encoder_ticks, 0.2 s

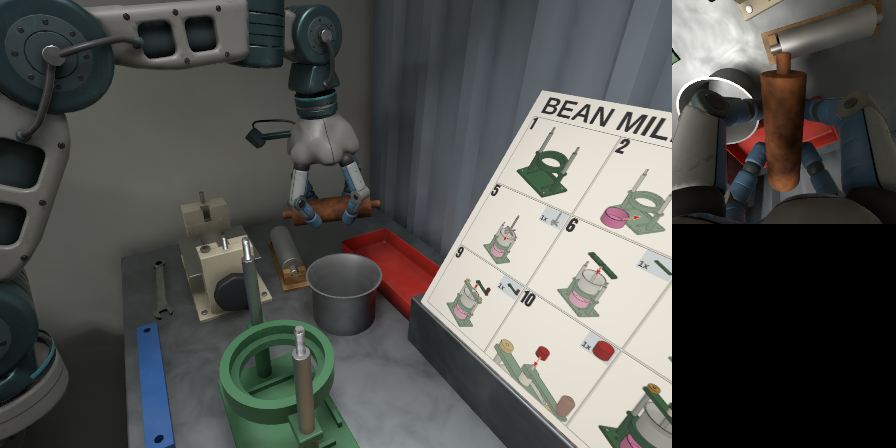R joints 30 -39 24 73 5 77 -12, 657 -26 146, 11 0 -99, 95 28 11, 53, tips 0 -36 156, 36 0 157, 0 36 157, -36 0 157. Torso joints 518. Base. Camera 366 -527 431, 45 75 -48, 85 -52 -2
2392,1606,2320,2879,2101,2921,1910,53,0,-36,156,36,0,157,0,36,157,-36,0,157,518,0,0,2048

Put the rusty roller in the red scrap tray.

2376,1658,2361,2824,2088,2918,2099,38,0,-15,148,2,-1,141,0,3,141,-3,-1,142,518,0,0,2048
